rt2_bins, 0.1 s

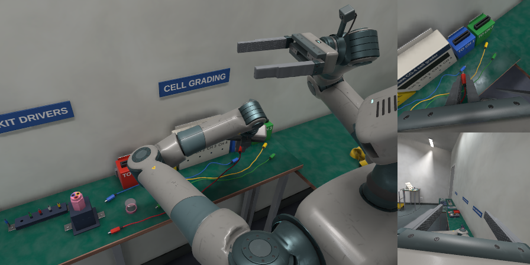R 383 78 580, 33 94 -7, 94 -33 0, 128. L 551 -72 132, 39 -23 -89, -51 -86 0, 14. Camera -83 455 820, 70 -38 -61, -46 -89 3

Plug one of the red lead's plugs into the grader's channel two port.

0 128 128 128 128 128 128 0 132 140 121 129 128 143 255
